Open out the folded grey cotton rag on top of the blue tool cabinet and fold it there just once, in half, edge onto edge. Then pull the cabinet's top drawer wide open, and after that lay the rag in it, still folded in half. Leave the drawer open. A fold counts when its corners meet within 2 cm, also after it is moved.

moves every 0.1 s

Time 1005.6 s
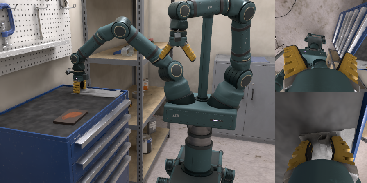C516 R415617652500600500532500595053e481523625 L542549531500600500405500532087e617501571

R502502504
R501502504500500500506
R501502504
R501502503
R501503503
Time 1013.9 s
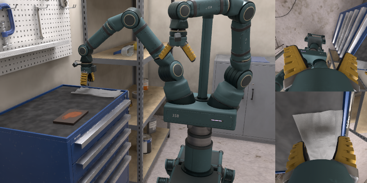C516 R427605654500600500526500597071e494510630 L542549531500600500405500532087e617501571

R499501506500470500487
R499501506500466500500
R499502507500464500494
R499502507500463500500
R498502507500464500493
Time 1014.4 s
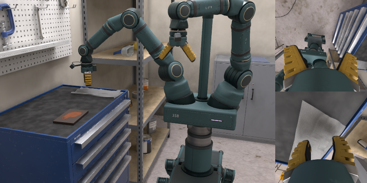C516 R426606657500600500466500594055e493511634 L542549531500600500405500532087e617501571

R498501506500464500500
R499502507500463500494
R499502507500463500500
R499502507500465500495
R499508506500468500500
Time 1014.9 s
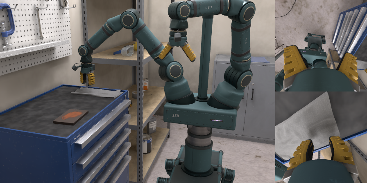C516 R425607660500600500419500559042e492512637 L542549531500600500405500532087e617501571

R499514505500474500500
R499519502500485500500
R500521501
R501517500
R501511500
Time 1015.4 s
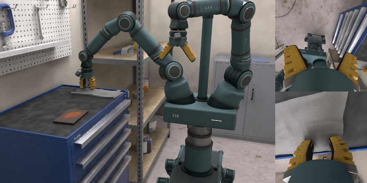C516 R425616662500600500405500531042e488516637 L542549531500600500405500532087e617501571

R501505503
R502502506
R502501508
R503501509
R503501508
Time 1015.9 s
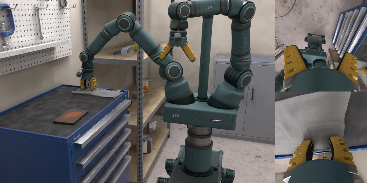C516 R426617664500600500405500531042e487516638 L542549531500600500405500532087e617501571

R503501507
R501501505
hold
hold
hold
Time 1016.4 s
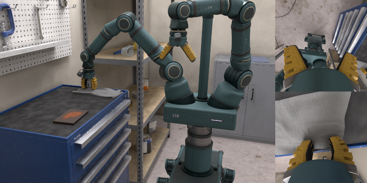C516 R427617666500600500405500531042e487516639 L542549531500600500405500532087e617501571

R499501495e498501494
R497501490
R496501487
R496500489
R498494493
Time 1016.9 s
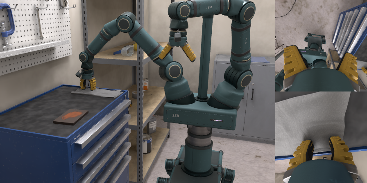C516 R425617662500600500405500531042e487516636 L542549531500600500405500532087e617501571

R499487495
R497483490
R493485481
R491493473
R493499479
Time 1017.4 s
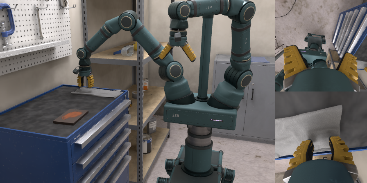C516 R423610656500600500405500532042e490514635 L542549531500600500405500532087e617501571

R497501491
hold
R500500500
R495501486
R489502467
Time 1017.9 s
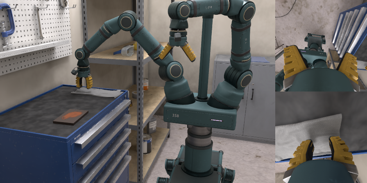C516 R421611651500600500405500532042e489514633 L542549531500600500405500532087e617501571

R487502462
R491501473
R496500487
hold
R500500500
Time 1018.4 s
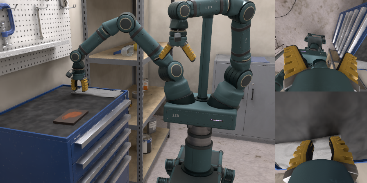C516 R417611639500600500405500532042e487516629 L542549531500600500405500532087e617501571

hold
hold
R500504500
R500510501
R501512502
R501509504
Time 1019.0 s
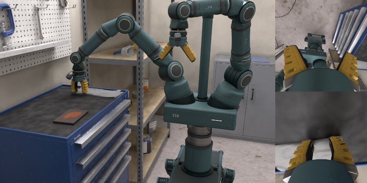C516 R418614639500600500405500532042e486517629 L542549531500600500405500532087e617501571

R502504506
R503502507
R503501508
R502501507
R501500505
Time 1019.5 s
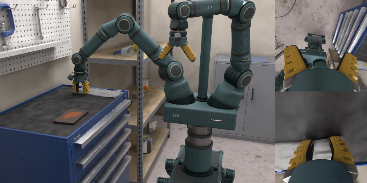C516 R419616643500600500405500532042e486517630 L542549531500600500405500532087e617501571

hold
hold
R500503501
R500505500
R499504496
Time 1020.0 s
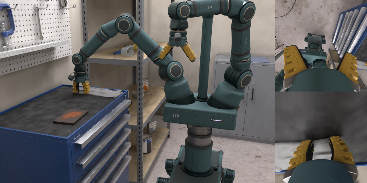C516 R419617643500600500405500532042e485518630 L542549531500600500405500532087e617501571

R497501491
R496501487
R496500487
R497493492
R499484498
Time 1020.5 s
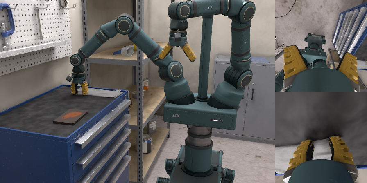C516 R417616638500600500405500531042e485518628 L542549531500600500405500532087e617501571

R504477508
R510476516
R514481524
R510490519
hold
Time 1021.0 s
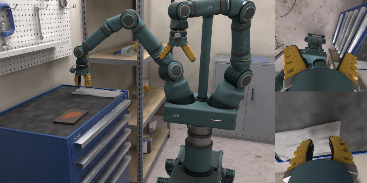C516 R421606646500600500405500532042e492512633 L542549531500600500405500532087e617501571

R500501500
R500500500
R505497510
R512494522
R512494521
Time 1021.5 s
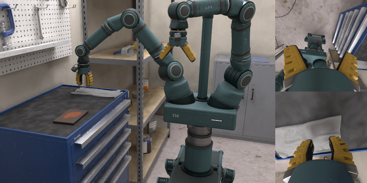C516 R423605649500600500405500532042e494511635 L542549531500600500405500532087e617501571

R506497510
hold
hold
R498501500500506500500
R496501501500513500503
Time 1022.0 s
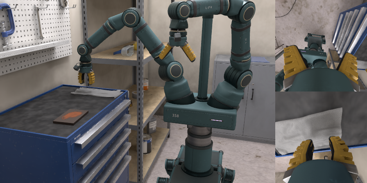C516 R425604653500600500406500534042e494510636 L542549531500600500405500532087e617501571

R493502500500522500500
R491503500501528500505
R490503501501533500500
R490503501500534500500
R489504501500535500500
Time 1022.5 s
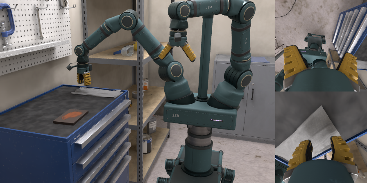C516 R421606654500600500435500576048e490513633 L542549531500600500405500532087e617501571

R489504501500535500504
R489504501500536501500
R490503500500535501500
R490504500500535500500
R490504501500534500503
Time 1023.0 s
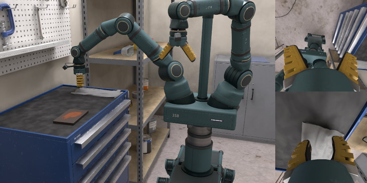C516 R416607654500600501487499599054e485518628 L542549531500600500405500532087e617501571

R490509501500532500500
R492514501500527500500
R495518501501516500500
R498519501500506500500
R500516500500501500500e494508495
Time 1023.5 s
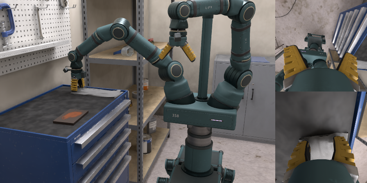C516 R412615654501600501531499595058e479525625 L542549531500600500405500532087e617501571

R501511500500500501505
hold
hold
hold
hold
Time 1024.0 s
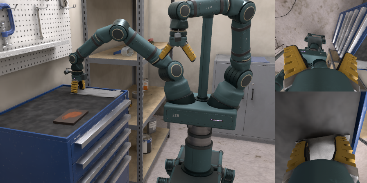C516 R412617655499600501532500595062e478526624 L542549531500600500405500532087e617500571

R500502499
R500503500500500499505
R500503501
R501502503
R501503504
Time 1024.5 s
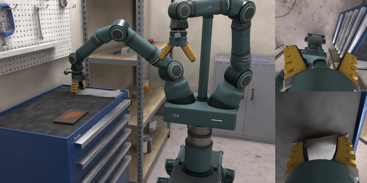C516 R412618655500600500532500595070e478526624 L542549531500600500405500532087e617500571

R502503505
hold
R501504502
hold
hold
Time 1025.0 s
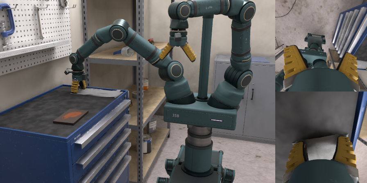C516 R412618656500600500532500595070e478526625 L542549531500600500405500532087e617500571

R500494501
R502485501501498499493
R509477499500492500500
R519475498500484500490
R530482498500474500500
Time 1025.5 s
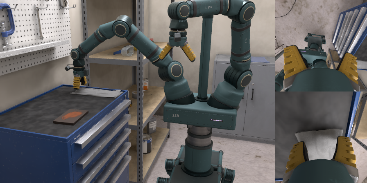C516 R416610656500600501521499598069e484519626 L542549531500600500405500532087e617500571

R530493497500473500500
R517499498
R505500499500496499500
hold
hold
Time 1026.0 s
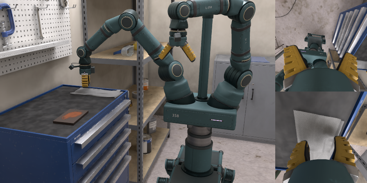C516 R424608655500600500497500600062e491513630 L542549531500600500405500532087e617500571

R511499499500491500493
R521498498500482500500
R526498498500478500500
R528498498500476500500
R533498497500471500500
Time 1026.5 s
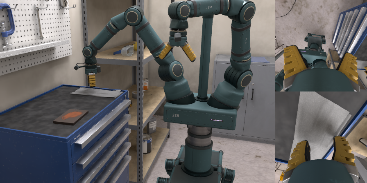C516 R433607654500600501472499596059e499507635 L542549531500600500405500532087e617500571

R538498497500467499488
R543498496500464499500
R543497496500464500493
R540497496499465500500
R537498497500467499496
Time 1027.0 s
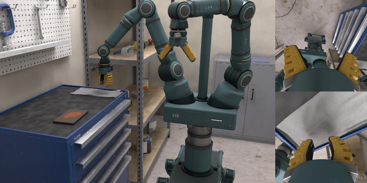C516 R455606652499600500418499557040e517499651 L542549531500600500405500532087e617500571

R530499497500473499500
R521499498500482499500
R510499499500491500500
hold
R500500500
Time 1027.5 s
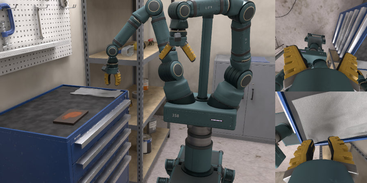C516 R465605651499600500405499531038e526498658 L542549531500600500405500532087e617500571

hold
R501502500500501499489
R504509503
R506516506499500499500
R505521505
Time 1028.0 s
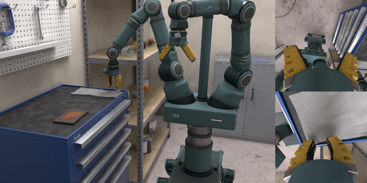C516 R466610653501600499405501531029e524499657 L542549531500600500405500532087e617500571

R503523502
R501518500
R500512500
hold
R500502500500500500507
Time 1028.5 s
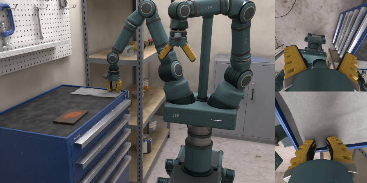C516 R467617653501600499405501531028e516500651 L542549531500600500405500532087e617500571

R502501499
R503501499
R504501499
R504500499500500500497
R503491499
